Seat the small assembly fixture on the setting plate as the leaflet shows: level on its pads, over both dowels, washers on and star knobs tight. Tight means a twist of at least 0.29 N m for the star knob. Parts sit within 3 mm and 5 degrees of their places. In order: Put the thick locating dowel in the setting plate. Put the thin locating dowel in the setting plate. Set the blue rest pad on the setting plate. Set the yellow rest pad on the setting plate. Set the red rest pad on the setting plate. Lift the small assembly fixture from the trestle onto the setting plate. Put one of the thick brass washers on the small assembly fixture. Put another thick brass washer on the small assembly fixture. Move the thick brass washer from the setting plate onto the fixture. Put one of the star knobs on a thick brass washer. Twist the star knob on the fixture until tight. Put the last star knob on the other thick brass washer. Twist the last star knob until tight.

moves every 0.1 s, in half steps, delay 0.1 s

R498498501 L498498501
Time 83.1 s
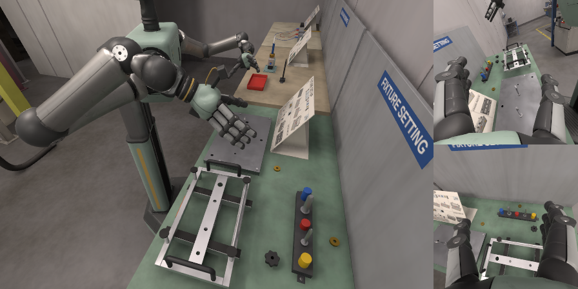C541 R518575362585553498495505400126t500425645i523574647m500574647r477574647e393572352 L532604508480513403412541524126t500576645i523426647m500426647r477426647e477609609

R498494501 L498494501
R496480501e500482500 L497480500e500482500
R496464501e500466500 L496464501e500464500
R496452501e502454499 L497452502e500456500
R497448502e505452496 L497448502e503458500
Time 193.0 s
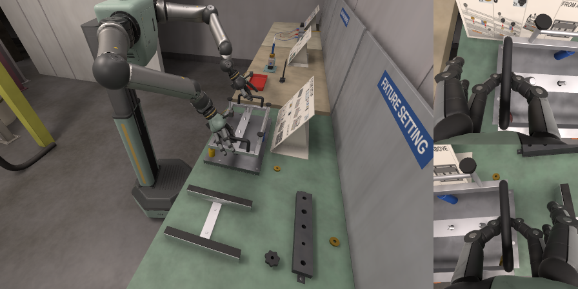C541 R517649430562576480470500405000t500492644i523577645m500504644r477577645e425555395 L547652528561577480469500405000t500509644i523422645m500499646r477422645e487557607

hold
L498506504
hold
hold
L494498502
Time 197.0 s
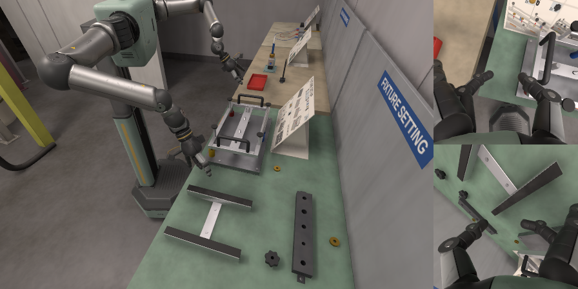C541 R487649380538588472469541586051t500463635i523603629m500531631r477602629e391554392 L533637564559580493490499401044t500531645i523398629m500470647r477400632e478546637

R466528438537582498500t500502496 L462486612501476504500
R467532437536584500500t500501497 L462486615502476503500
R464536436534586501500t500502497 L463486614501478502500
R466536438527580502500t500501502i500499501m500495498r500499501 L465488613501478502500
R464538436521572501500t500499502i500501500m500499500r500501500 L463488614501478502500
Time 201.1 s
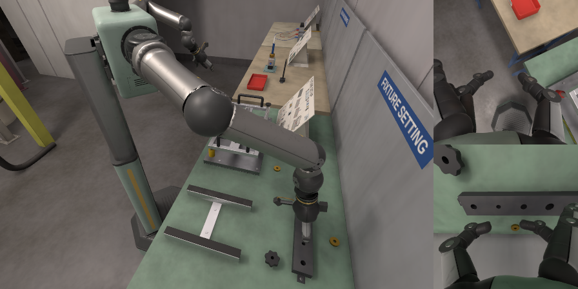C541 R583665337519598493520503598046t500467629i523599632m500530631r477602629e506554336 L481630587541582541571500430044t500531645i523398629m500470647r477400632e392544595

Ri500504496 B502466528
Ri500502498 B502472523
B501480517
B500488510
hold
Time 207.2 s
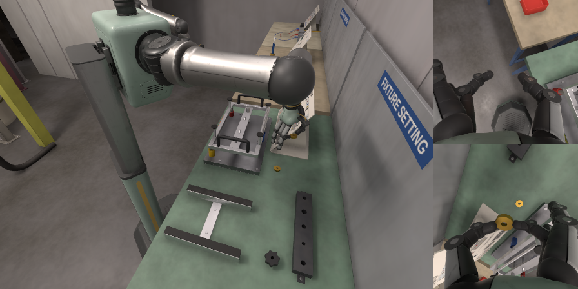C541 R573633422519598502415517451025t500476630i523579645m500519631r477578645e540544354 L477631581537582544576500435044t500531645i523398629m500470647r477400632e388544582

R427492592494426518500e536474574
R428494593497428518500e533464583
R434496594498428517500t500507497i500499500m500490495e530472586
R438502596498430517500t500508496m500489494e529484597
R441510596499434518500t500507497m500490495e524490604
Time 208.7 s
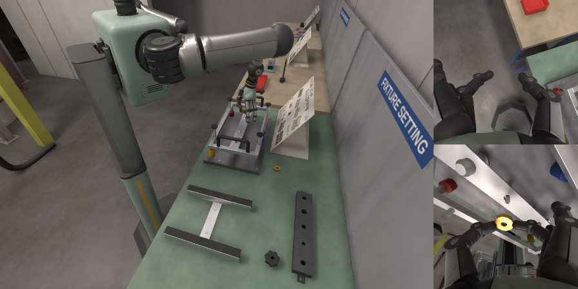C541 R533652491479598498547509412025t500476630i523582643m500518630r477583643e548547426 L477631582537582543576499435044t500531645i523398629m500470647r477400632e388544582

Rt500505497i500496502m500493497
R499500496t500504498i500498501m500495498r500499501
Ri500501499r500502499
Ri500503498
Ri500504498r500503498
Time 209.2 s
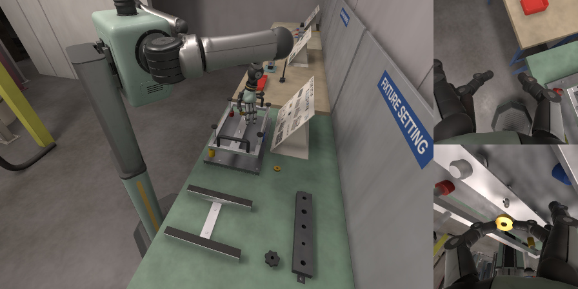C541 R533653491479598499546509412025t500476630i523582643m500518630r477582643e548548426 L477631582537582543576499435044t500531645i523398629m500470647r477400632e388544582

hold
R501500494
R502500493
hold
hold
R499500498
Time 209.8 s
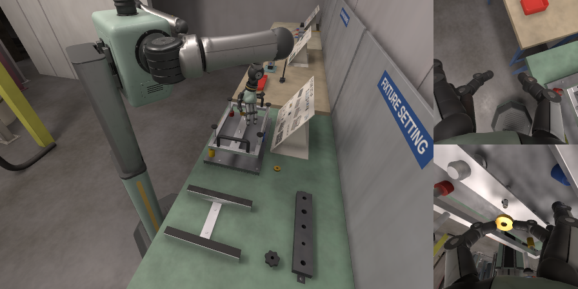C541 R533654490479598499546509412025t500476630i523584642m500518630r477583642e549548425 L477631581537582543576499435044t500531645i523398629m500470647r477400632e388544582

R503504500503500500500
R510510503506500501500
R512514503507500499500
R512512503507500499500
R508508501507500499500
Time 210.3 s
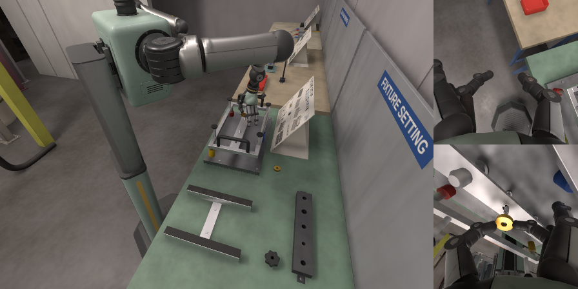C541 R536657492479598503546513412025t500476630i523584642m500518630r477583642e549550424 L477631582537582543576499435044t500531645i523398629m500470647r477400632e388544582

R504504499
R500504497
R499506498
R499510498
R499510498
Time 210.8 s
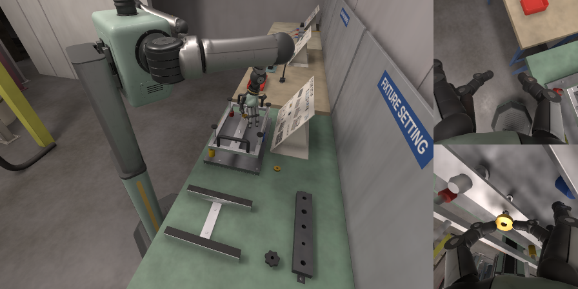C541 R536659492479598505546514413025t500476630i523584642m500519630r477583642e549552424 L477631582537582543576499435044t500531645i523398629m500470647r477400632e388544582

R500512497
R500514497m500494498
R499512496t500505498i500498501m500494498r500499501
Rt500506497i500496502m500494499r500497502
Rt500505498i500495502r500496502
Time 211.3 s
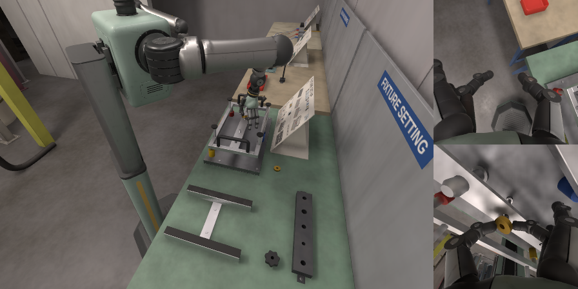C541 R536662492479598505546514413019t500478629i523582643m500514628r477583643e549553424 L477631582537582543576499435044t500531645i523398629m500470647r477400632e388544582

Ri500498501m500498500r500497501
R501496494m500498499
R501484494t500504498i500499501m500497499r500499500
R501472494
R494468492t500505497i500498501m500496498r500499501
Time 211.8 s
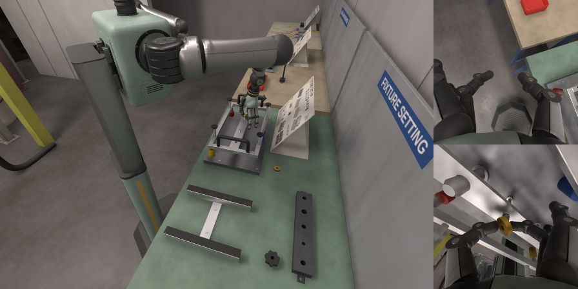C541 R536659492479598505546514413013t500481628i523580644m500511628r477579644e549552423 L477631582537582543576499435044t500531645i523398629m500470647r477400632e388544582

R487468493t500501499i500498501m500501500r500499501
R481474492t500502500i500500499m500499501r500501500
R482480494t500502501i500503499r500502499
R491490495i500504498r500504498
R496496495t500503500i500504498m500497500
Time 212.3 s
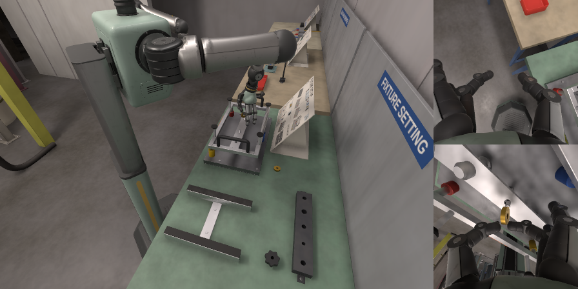C541 R533653491479598505546514413008t500483628i523581644m500510628r477581644e550548421 L477631581537582543576499435044t500531645i523398629m500470647r477400632e388544582

Rt500504499i500501500m500496499r500501499
Rt500501501i500521486m500501502r500521486
Rt500503501m500499502
Rt500504501m500498502
Rt500505501m500496501
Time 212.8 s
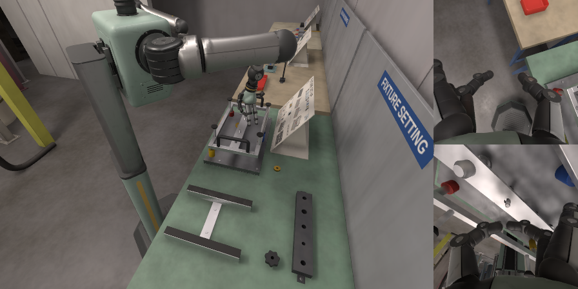C541 R533653491479598505546514413003t500487628i523601631m500507630r477601631e550548421 L477631581537582543576499435044t500531645i523398629m500470647r477400632e388544582

Rt500505500
Rt500504500
Rt500504500
Rt500501499m500497498
R500486497t500497500m500501499
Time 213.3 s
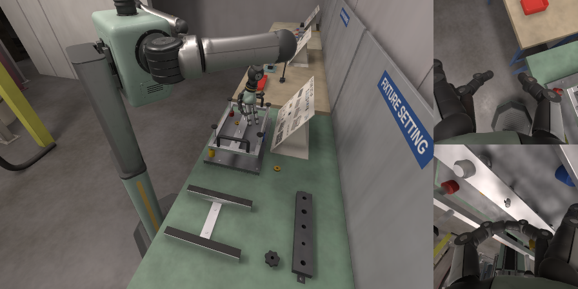C541 R533653491479598505546514413000t500491629i523602629m500506631r477602630e550548421 L477631581537582543576499435044t500531645i523398629m500470647r477400632e388544582

R500466497t500487501m500512500
R499442498t500481500m500523500
R498422497t500479501m500523500
R498418497
R499424498
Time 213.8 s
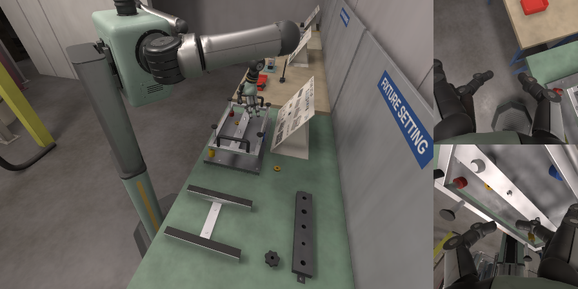C541 R533637491479598505546514413039t500471630i523602629m500528631r477602630e550540418 L477631581537582543576499435044t500531645i523398629m500470647r477400632e388544582

R499444498
R500464497
R500480497t500499500
Rt500500499
hold
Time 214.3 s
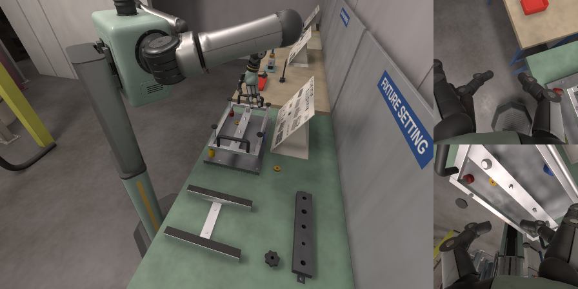C541 R533628491479598505546514413046t500467629i523602629m500531631r477602630e550535417 L477631582537582543576499435044t500531645i523398629m500470647r477400632e388544582

hold
hold
R500482487
R502468473503502498500
R505480439507504492500
R512504406508506488500
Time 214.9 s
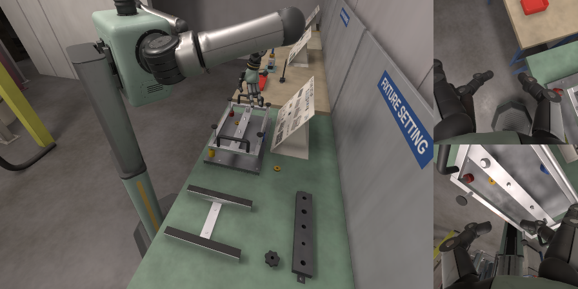C541 R534625482483598508545515412046t500467629i523602629m500531631r477602630e551533408 L477631582537582543576499435044t500531645i523398629m500470647r477400632e388544582

R519518390511508481500
R528524388511510476500
R538528398510512474500e488518386
R549532404506512475500e483518398
R558534413501512479500e480520421
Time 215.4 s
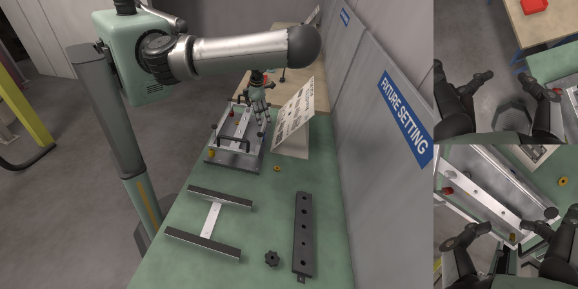C541 R544632456505598517540514409046t500467629i523602629m500531631r477602630e549537375 L477630581537582544576500435044t500531645i523398629m500470647r477400632e388544582

R562540417496512485500
R568548425492514493500
R571556435488514502500
R573566447486512508500
R573574457487510513500
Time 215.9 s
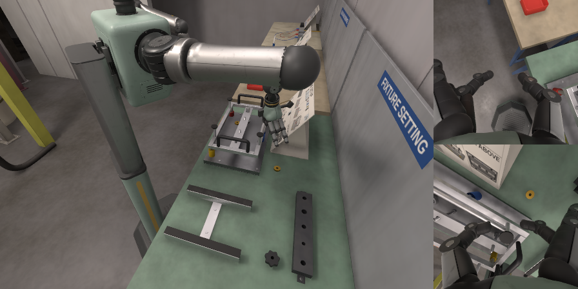C541 R563646437509599508529505404046t500467629i523602629m500531631r477602630e546544365 L477631581537582544576500435044t500531645i523398629m500470647r477400632e388544582

R572578463490510513500
R569578468492508512500e519526549
R554576478493506508500e518530555
R534570485497504502500e511532542
R515552493
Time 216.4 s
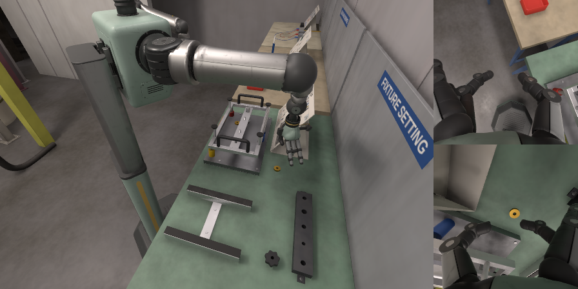C541 R580668430499600501522501402046t500467629i523602629m500531631r477602630e550553377 L478631581537582544576500435044t500531645i523398629m500470647r477400632e388544582

R503532498499502498500
R498514497
R497502500
hold
R497498500
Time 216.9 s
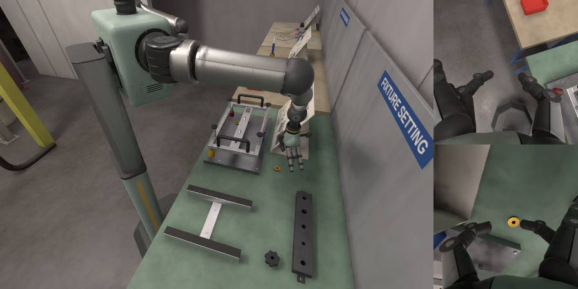C541 R580673430500600500521500402046t500467629i523602629m500531631r477602630e550555379 L477631581537582544576500435044t500531645i523398629m500470647r477400632e388543582

hold
hold
R498498501
R497496502
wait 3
R486516488
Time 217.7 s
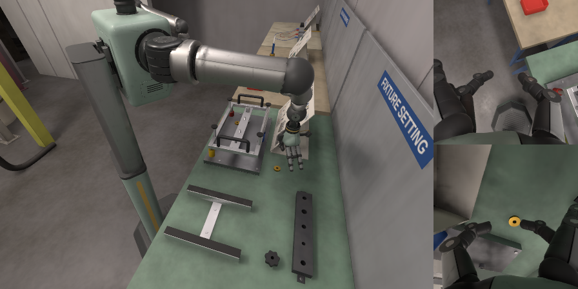C541 R580673430500600500521500402046t500467629i523602629m500531631r477602630e550555379 L477631581537582544576500435044t500531645i523398629m500470647r477400632e388543582

R473534478
R466546471e491534479
R465548469e490538478
R469546474
R480538485m500498500
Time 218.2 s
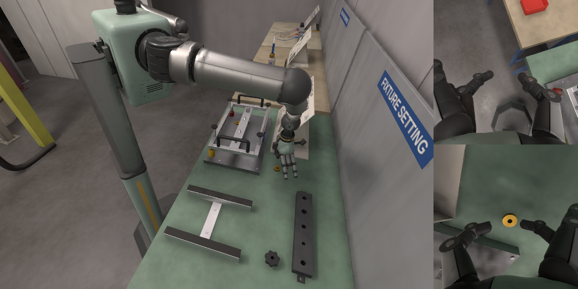C541 R573683424500600500521500402046t500467629i523602629m500531631r477602630e548562374 L477631581537582544576500435044t500531645i523398629m500470647r477400632e388543582

R489532493t500503500m500495500
R496526498m500495500
R499514498t500505500m500495500
Rt500505500m500495500
hold
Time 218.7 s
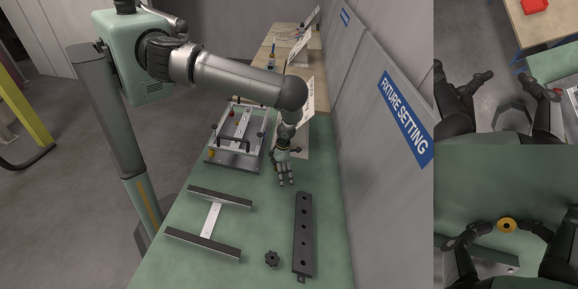C541 R571690423500600500521500402037t500470628i523602629m500526630r477602630e548565375 L477631581537582544576499435044t500531645i523398629m500470647r477400632e388543582

Rt500504501m500496501
Rm500496501
Rt500503501m500496501
R498504497500500500500t500503501m500501501
Rt500501500m500497499
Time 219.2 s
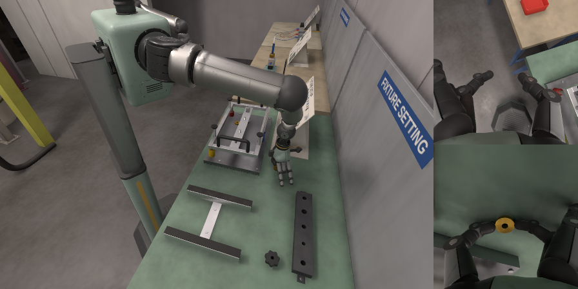C541 R571690423500600501521501402029t500475629i523602629m500522630r477602630e548565375 L477631581537582544576499435044t500531645i523398629m500470647r477400632e388543582

R498498497t500502498i500497503m500493497r500497502
R499490496t500504498i500493506m500489496r500494505
R499484498i500492506m500491496r500492507
R497478500t500507498i500493506m500490497r500493505
R499476498t500508498i500494505r500495503
R499472498i500493504r500496503
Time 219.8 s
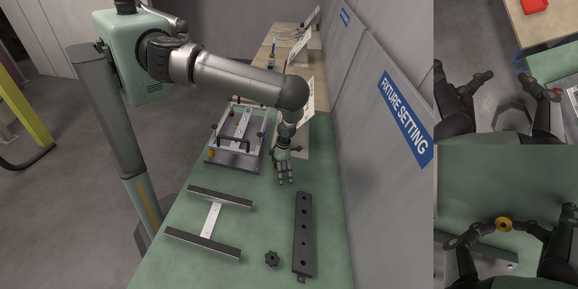C541 R572686422500600500521500402026t500475629i523594637m500518630r477591638e548563373 L477631581537582544576500435044t500531645i523398629m500470647r477400632e388543582

R497470500t500508497i500495503m500490496r500494504
R500472500
R497482500r500498501
R497492500r500499500
hold
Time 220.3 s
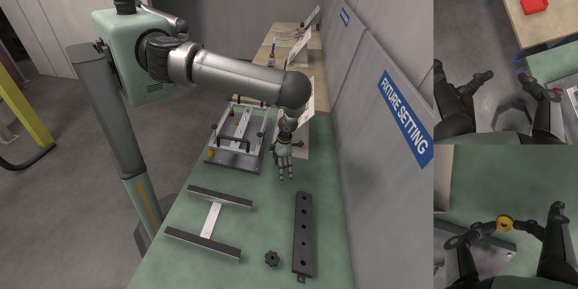C541 R571680423500600500521500402025t500476629i523584643m500519630r477586642e547560371 L477631581537582544576500435044t500531645i523398629m500470647r477400632e388543582

Rr500497501
R498496501r500496502
R493478508500498500500i500505497r500495503
R488456517r500495502
R481434528501496502500
